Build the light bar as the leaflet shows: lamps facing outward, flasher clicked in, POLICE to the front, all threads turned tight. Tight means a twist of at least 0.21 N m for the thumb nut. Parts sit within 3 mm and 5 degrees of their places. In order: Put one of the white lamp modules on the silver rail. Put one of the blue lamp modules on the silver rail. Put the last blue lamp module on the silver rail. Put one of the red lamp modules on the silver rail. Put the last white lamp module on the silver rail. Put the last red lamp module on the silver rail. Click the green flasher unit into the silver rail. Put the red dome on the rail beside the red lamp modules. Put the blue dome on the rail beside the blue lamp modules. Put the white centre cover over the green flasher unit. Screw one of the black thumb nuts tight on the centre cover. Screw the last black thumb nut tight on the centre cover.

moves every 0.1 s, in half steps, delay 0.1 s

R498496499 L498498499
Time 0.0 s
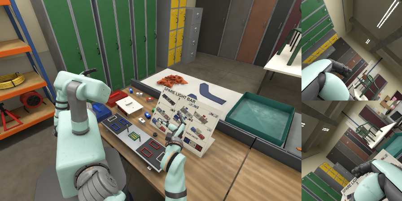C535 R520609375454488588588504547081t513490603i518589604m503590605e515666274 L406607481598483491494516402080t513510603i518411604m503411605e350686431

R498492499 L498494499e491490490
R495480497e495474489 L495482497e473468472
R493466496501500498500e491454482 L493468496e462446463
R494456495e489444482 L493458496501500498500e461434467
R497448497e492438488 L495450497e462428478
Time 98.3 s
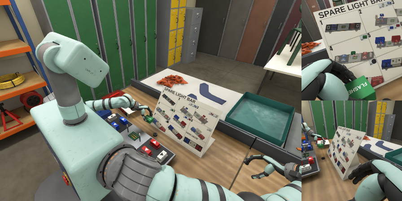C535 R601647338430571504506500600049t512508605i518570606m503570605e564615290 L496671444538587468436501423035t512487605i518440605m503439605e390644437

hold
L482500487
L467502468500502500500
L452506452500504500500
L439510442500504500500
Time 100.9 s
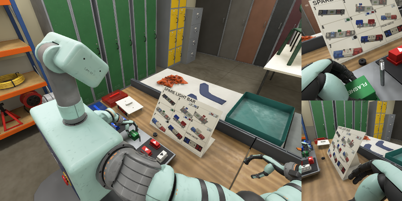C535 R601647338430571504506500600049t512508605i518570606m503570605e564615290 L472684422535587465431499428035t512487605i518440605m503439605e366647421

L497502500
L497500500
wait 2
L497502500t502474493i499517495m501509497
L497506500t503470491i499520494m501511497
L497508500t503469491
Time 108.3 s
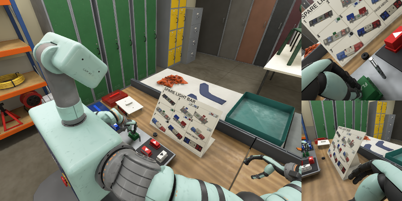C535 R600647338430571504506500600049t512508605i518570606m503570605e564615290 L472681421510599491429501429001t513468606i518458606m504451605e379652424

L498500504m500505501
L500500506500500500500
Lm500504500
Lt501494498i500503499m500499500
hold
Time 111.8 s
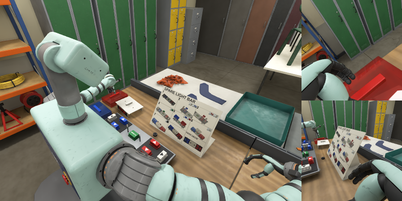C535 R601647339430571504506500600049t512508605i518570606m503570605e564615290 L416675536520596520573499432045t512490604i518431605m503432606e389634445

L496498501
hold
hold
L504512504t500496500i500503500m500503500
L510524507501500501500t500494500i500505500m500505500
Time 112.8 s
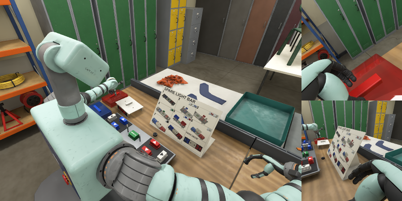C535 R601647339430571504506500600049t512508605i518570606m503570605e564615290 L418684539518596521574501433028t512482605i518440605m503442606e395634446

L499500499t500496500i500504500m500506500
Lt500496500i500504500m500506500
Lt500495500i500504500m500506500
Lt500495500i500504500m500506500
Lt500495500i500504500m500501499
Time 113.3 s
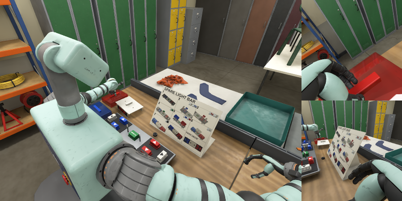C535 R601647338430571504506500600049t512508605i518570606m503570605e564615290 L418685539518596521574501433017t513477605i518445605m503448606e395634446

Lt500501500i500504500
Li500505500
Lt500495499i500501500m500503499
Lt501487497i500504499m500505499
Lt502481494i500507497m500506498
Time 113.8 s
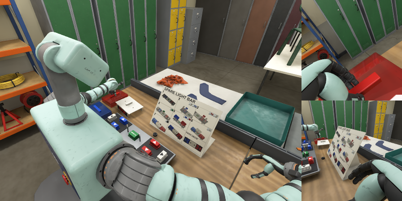C535 R601647339430571504506500600049t512508605i518570606m503570605e564615290 L418685539518596521574501433014t513475605i518449606m503449606e395634446

Lt502481493i499509496m500507497
Lt502481494i499510496
Lt502482494m501508497
Li500509497
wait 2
L499474499
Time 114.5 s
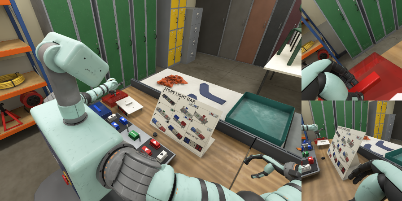C535 R601647339430571504506500600049t512508605i518570606m503570605e564615290 L418685539518596521574501433013t513475605i518449605m504449606e395634446

L499446499e487486507
L499418499e483480508
L499398496e486478511
L503390489500502500500e487480510
L511394476500506500500e486486505
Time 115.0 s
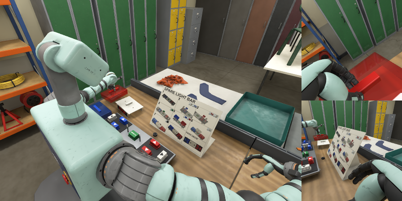C535 R601647339430571504506500600049t512508605i518570606m503570605e564615290 L418666539518596521574501433013t513474605i518449605m504449606e391630448

L527428447500516500500e478508491
L543462421500524500500e472530474
L552484407500528500500e475538468
L554494402499530499500e478536468
L555498401497530500500e485534470
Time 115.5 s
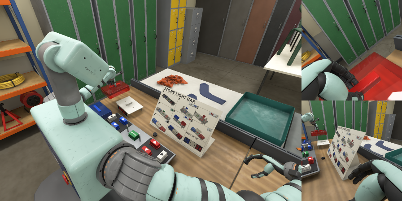C535 R601647339430571504506500600049t512508605i518570606m503570605e564615290 L428654521522596518560501420013t513474605i518449605m504449606e383637441

L555498404499530501500e492532471
L555498404499530499500e496528473
L555498404499530499500e499526476
L556498403497530500500t500483494m500508496e505524479
L555498401497530500500e510524482
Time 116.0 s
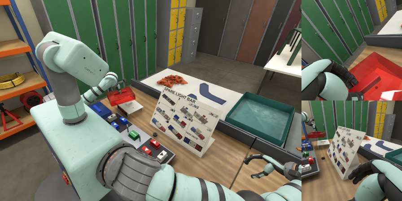C535 R601647339430571504506500600049t512508605i518570606m503570605e564615290 L444654495525596511535502406013t513474605i518449605m504449606e382645434

L554498402499530499500e512522483
L555498404499530499500
L555496404497530500500
L555496404497530500500
L556496403499532499500
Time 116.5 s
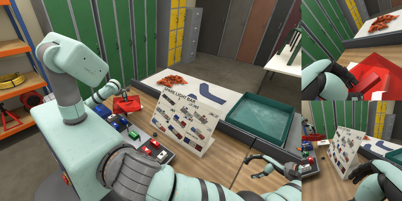C535 R601647338430571504506500600049t512508605i518570606m503570605e564615290 L461654466527596502506501400013t513474605i518449605m503449605e387651429

L556496403499532499500
L555498404499530499500e543516490
L555498404500530500500e546514490
L555496404500530500500e553516486
L555496404497530500500e557516482
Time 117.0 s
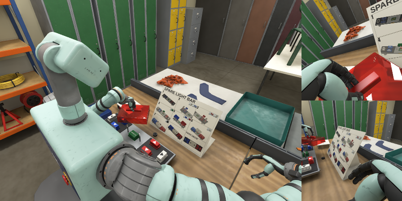C535 R601647338430571504506500600049t512508605i518570606m503570605e564615290 L476654439527596495477502403013t513474604i518449605m503449605e399656425

L555496404497530500500e559516480
L554496405499530499500e560512479
L554496405499530499500e560510479
L554496405499530499500e561504480
L552494404499530499500e563498482
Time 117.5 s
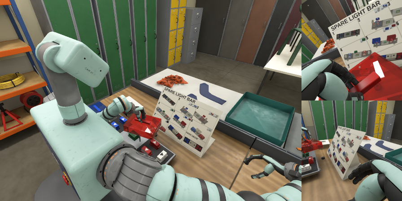C535 R601647338430571504506500600049t512508605i518570606m503570605e564615290 L490654415525596488454501411013t513474604i518449605m503449605e416659419

L552498407499530499500e561494486
L551512411497530500500e550488497
L543530421497526500500e535484508
L527550450499516499500e508486523
L509562480e485490528
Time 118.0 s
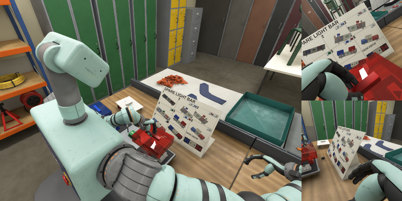C535 R601647338430571504506500600049t512508605i518570606m503570605e564615290 L504659392521596482433501426013t513474604i518449605m503449605e426657419

L497552497499502499500
L496536501
L497518503
hold
hold
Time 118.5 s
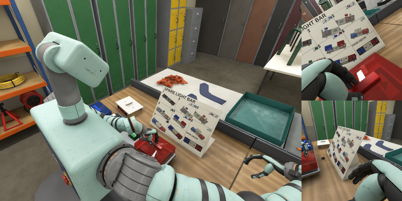C535 R601647338430571504506500600049t512508605i518570606m503570605e564615290 L505670391521596482432501427013t513474604i518449605m503449605e423656422

L497496500
hold
hold
hold
L494494500
hold
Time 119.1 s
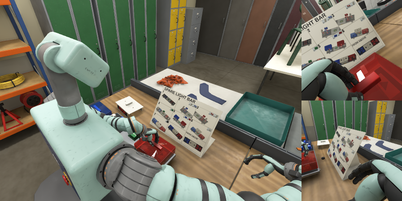C535 R601647338430571504506500600049t512508605i518570606m503570605e564615290 L505670391521596481432501427013t513474604i518449605m503449605e423656422

L497496500
hold
hold
L492504500502502496500
L486510500504502493500
L486510500504502493500t501483495m500509496
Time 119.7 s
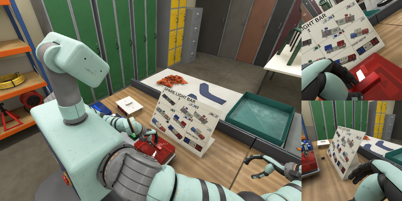C535 R601647338430571504506500600049t512508605i518570606m503570605e564615290 L504672391523596483431504428013t512474604i518449605m503449605e420656424

L492506500
L497504500
hold
L501498499
L504496499
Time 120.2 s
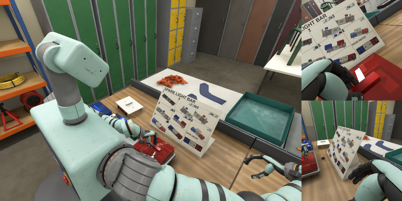C535 R601647338430571504506500600049t512508605i518570606m503570605e564615290 L504673390524596483431505428013t512475605i518449605m503449605e419656424

L504496502
L501498501
L501500501500500503500
L503502500498500504500
L500502500498500504500
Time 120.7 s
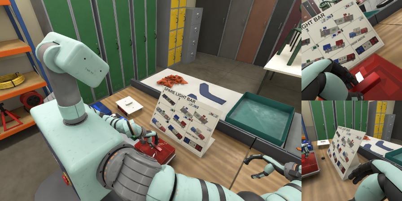C535 R601647338430571504506500600049t512508605i518570606m503570605e564615290 L505674391523596483431503428013t512475605i518449605m503449605e421655424

L497500500498500504500
hold
L497498500
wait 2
L497496500t501487497i500507498m501507497
L497494500t500496499i500502499m500502499
L497492500t500501500i500499500m500499500
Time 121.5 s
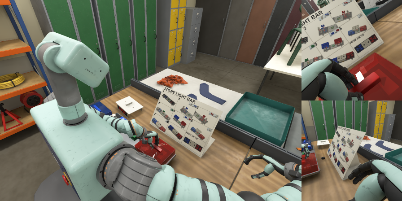C535 R601647338430571504506500600049t512508605i518570606m503570605e564615290 L505675391521596482431502428013t512475605i518449605m503449605e421656424

L497488500i500498500m500499500
L497480500t500501500i500498500m500498500e510496502
L497472500t500502500i500498500m500498500
L497464500t500505500i500494500m500494500
L494462503t500509499i500489500m500489499
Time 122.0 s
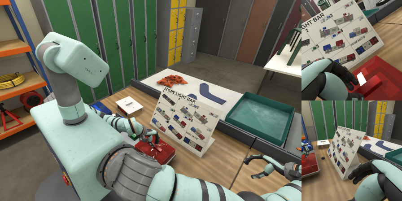C535 R601647338430571504506500600049t512508605i518570606m503570605e564615290 L505670391521596482431502428019t512478605i518446605m503446606e423655423

L478466518500504500500t501512499i500486500m500486499
L458476534500510500500i500490500e459482541
L436490555500516500500e423466567
L423500570500522500500t500502500m501498500e392450575
L416504574500524500500e374438567
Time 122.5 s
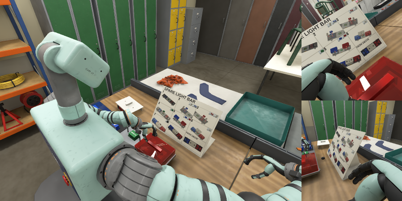C535 R601647338430571504506500600049t512508605i518570606m503570605e564615290 L495665400519596480424502435045t513490604i518432605m503432605e407649435

L416506574500522500500e367426554
L416508571499522501500e367414537
L417506573499522501500
L417506573500522500500
L417508573500522500500
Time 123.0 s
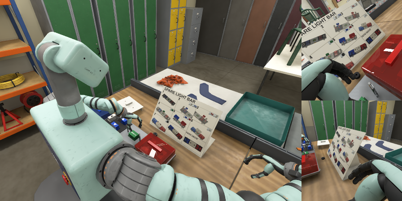C535 R601647338430571504506500600049t512508605i518570606m503570605e564615290 L470667422513596476411501455046t513490604i518432605m504432605e372624444

L416508574500520500500
L416506574500516500500
L417506573500512500500
L419506571
L417506573500498500500
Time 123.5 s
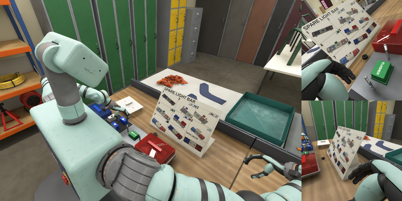C535 R601647339430571504506500600049t512508605i518570606m503570605e564615290 L449669440510596474406501467046t513490604i518432605m504432605e356593441

L417506573500494500500
L416506574501488501500
L416506574501482501500
L415506573500480500500
L416506571500480500500e474506475
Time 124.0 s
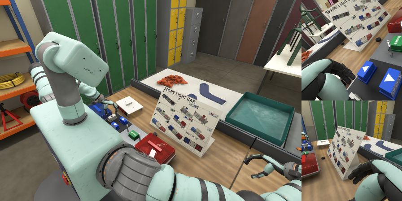C535 R601647339430571504506500600049t512508605i518570606m503570605e564615290 L425672463513596476411500454046t513490604i518432605m504432605e352581436

L417506570500480500500e468524472
L413506568500480500500e465542472
L416506568500480500500e464552468
L418508567500478500500e472558474
L428510560500480500500e484558480
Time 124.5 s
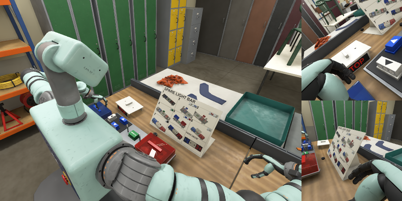C535 R601647338430571504506500600049t512508605i518570606m503570605e564615290 L404674482517596478420501440046t513490604i518432605m504432605e343593428

L441504551501484501500e490552487
L457504536500488503500e495540489
L474502522500492500500e497532491
L487500510e500518497
Le500504500
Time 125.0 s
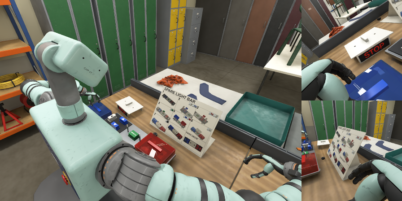C535 R600647339430571504506500600049t512508605i518570606m503570605e564615290 L391675493520596480428501431046t513490604i518432605m504432605e342603425

hold
hold
hold
hold
L500498497
L502498496
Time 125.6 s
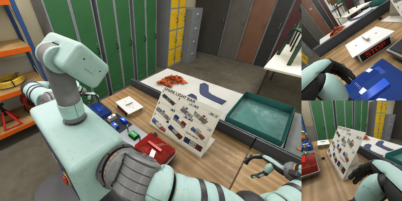C535 R601647339430571504506500600049t512508605i518570606m503570605e564615290 L391675493520596480428500431046t513490604i518432605m504432605e342603426

hold
hold
hold
L503512494t500494500i500505500m500504500
L507526490
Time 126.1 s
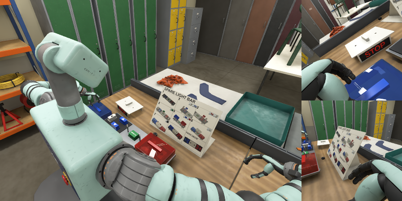C535 R601647339430571504506500600049t512508605i518570606m503570605e564615290 L392677492520596480428500431044t513489604i518433605m504432605e342603425

L509530489501500501500i500505500m500505500
L507530490t500496500i500505500m500504500
L503524492t500496500i500505500m500504500
L500516494i500505500m500504500
L500508497t500496500i500505500m500504500
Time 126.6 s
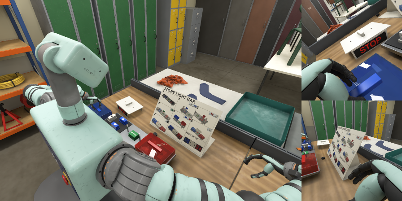C535 R601647339430571504506500600049t512508605i518570606m503570605e564615290 L394684490519596481428500431029t513482604i518441605m504439605e343609425

Lt500496500i500505500m500504500
Lt500496500i500505500m500504500
Lt500496500i500505500m500504500
Lt500496500i500505500m500504500
Lt500496500i500505500m500504500
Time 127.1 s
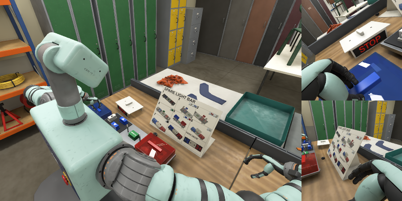C535 R601647339430571504506500600049t512508605i518570606m503570605e564615290 L394685490519596481428500431018t513477605i518448605m504445605e343609425

Lt500501500i500501500m500504500
Lm500504501
Lm500504500
Lt500495499i500504499m500500499
Lt501488498i499508498m500501499
Lt501483495i499511496m500503498
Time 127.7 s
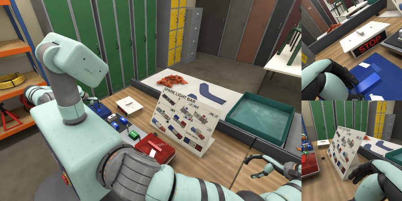C535 R601647339430571504506500600049t512508605i518570606m503570605e564615290 L394685490519596481428500431014t513476605i518450606m504449605e343609425

Lt501483495i499511496m500504498
Lt501483495i499512496m500505498
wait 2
L499476499i500512495
L500452497
L510430488
L525418477
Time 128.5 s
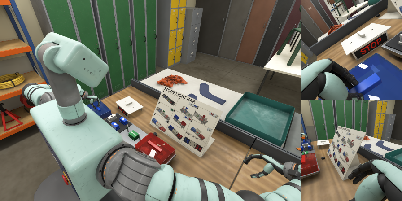C535 R600647339430571504506500600049t512508605i518570606m503570605e564615290 L395676490519596481428500431013t512476605i517451605m504449605e341601425

L544422462500498500500
L561436448e500430497
L571454438499498499500e500452494
L574464436499498499500e503466497
L574472436e507474504
